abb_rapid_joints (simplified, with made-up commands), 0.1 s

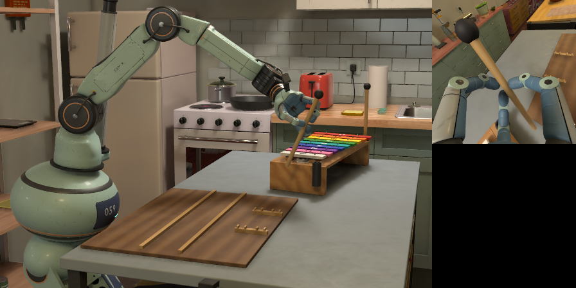R joints -14 31 86 -86 54 -103, 681 -30 215, 62 -66 -41, -68 -21 -70, 15, tips 0 -16 132, 14 8 133, -13 7 132. Torso joints 265. Base. Camera 989 -1700 483, -32 93 -19, 95 32 -1
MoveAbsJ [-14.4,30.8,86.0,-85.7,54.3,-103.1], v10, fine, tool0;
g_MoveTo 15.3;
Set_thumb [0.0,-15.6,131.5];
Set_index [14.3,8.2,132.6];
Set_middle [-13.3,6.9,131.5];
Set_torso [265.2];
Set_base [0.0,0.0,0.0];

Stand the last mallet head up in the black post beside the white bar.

MoveAbsJ [-17.3,31.5,88.5,-97.0,58.7,-91.8], v500, fine, tool0;
g_MoveTo 0.8;
Set_thumb [0.0,-15.2,131.4];
Set_index [10.3,5.5,130.4];
Set_middle [-11.2,6.9,131.0];
Set_base [0.0,0.1,0.0];
